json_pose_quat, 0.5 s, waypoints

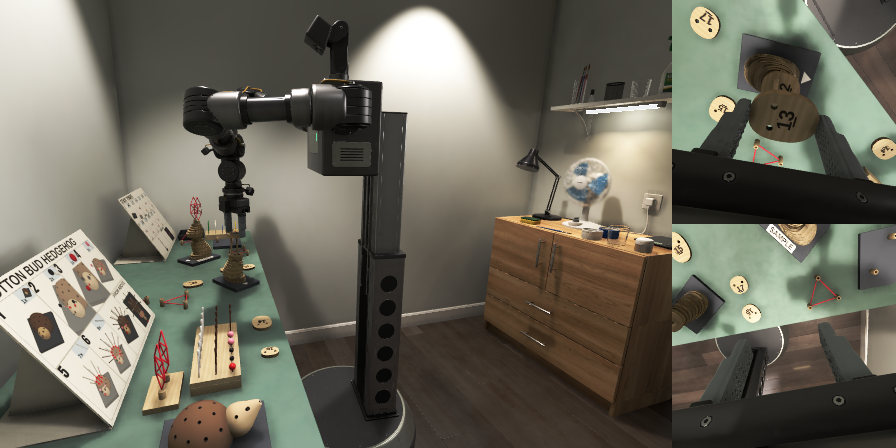R 440 -281 322, 1 0 -100, 14 -99 0, 66. L 399 -17 190, -1 0 -100, -64 77 0, 64. Base. Camera 297 1176 480, -20 -96 -22, -98 20 2
{"right": {"position": [0.440, -0.281, 0.322], "rotation": [0.000, 0.997, 0.071, 0.007], "gripper": 0.066}, "left": {"position": [0.399, -0.017, 0.190], "rotation": [0.003, 0.338, -0.941, -0.001], "gripper": 0.064}, "base": [0.000, 0.000, 0.000]}

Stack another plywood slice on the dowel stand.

{"right": {"position": [0.440, -0.279, 0.322], "rotation": [0.001, 0.997, 0.071, 0.007]}, "left": {"position": [0.399, -0.019, 0.155], "gripper": 0.054}}
